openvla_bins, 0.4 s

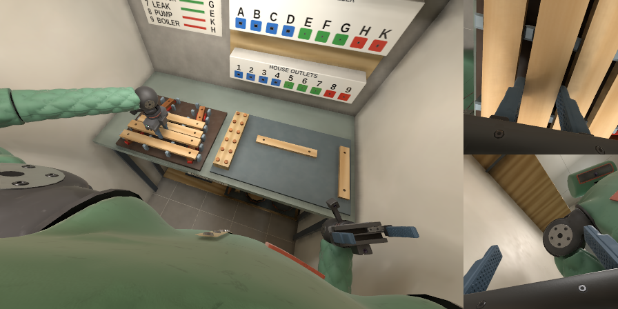R 304 166 381, -10 -37 -92, -99 13 6, 110. L -329 -107 887, 0 52 85, 33 -81 49, 41. Base. Camera 1631, 0 -52 -85

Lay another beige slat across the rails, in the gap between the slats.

128 128 128 128 128 128 255 128 134 137 128 128 128 73 128 128 128
